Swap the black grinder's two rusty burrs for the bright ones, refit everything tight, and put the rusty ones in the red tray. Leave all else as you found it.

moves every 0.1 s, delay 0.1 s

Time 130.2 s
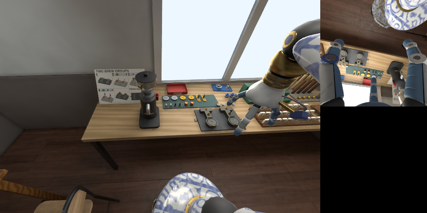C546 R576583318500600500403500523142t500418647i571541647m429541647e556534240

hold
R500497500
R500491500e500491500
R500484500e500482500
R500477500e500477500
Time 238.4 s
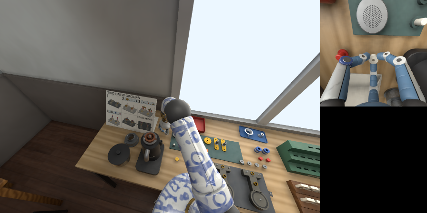C546 R510703378500600499433500426019t500483647i515509646m485509646e516581322

R500514500e499509504
Re499504502
R500502500
hold
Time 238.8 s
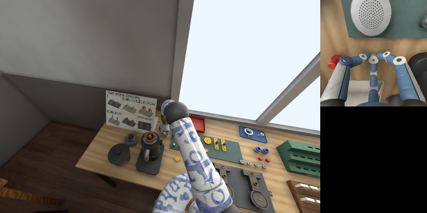C546 R510708379500600500432500427019t500483646i515509646m485509646e516585324

hold
R500501500t500505498i494496497m506496497
Rt500499500i499500500m501500500
R500500500i501500500m499500500
R500498499t500498500i502501500m499501500
R500489499t500498500i502501500m498501500
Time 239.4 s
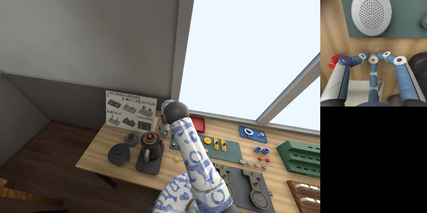C546 R510708378500600500432500427022t500481647i516509647m483510647e516585324

R499476499500499500500t500498500i502501500m498501500
R498462498500497500500t500492500i507504500m493504500
R497453495500495500500t500487500i512507500m488507500
R495449492500493500500t500483500i515509500m485509500e501465478
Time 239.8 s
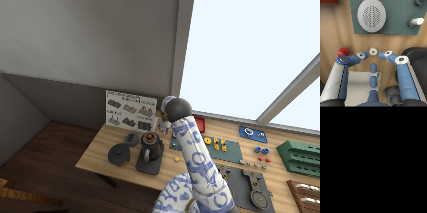C546 R510696378500600500434500425032t500475647i520512647m479512647e517578321

R493449487499492500500t500483500i516509500m485509500e500466476
R490450483499492500500e501467473
R488452480499492500500m494503500e502468471
R485454477499491500500e502470470
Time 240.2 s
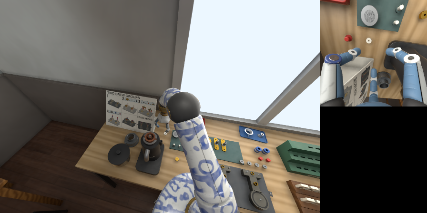C546 R506675372500600501443500418069t500457647i537521647m464521647e518563310

R483456474499491500500
R482459471499491500500
R480461468499491500500
R478464466499492500500
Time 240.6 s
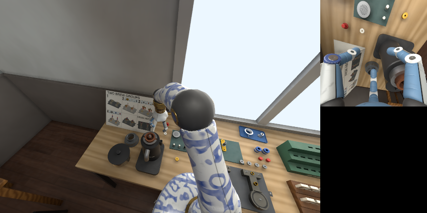C546 R499656360499600501455500411072t500456647i538522647m462522647e519550296

R478467464499492499500
R477472463499493499500
R477479465499494500500
R483489473499496500500
